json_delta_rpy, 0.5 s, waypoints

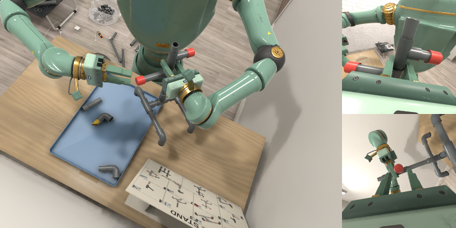R 450 -117 318, 6 99 -12, -2 -12 -99, 43. L 392 9 335, -87 -46 -19, -45 89 -9, 25. Base. Camera 802 -46 921, -37 11 -92, -3 99 12

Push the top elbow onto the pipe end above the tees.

{"right": {"position": {"x": 78.4, "y": -20.3, "z": -85.4}, "rotation": {"roll": -27.0, "pitch": -9.7, "yaw": -2.5}}, "left": {"position": {"x": -29.7, "y": -47.2, "z": 8.4}, "rotation": {"roll": 0.0, "pitch": -0.2, "yaw": 0.0}, "grip": 0.00}}
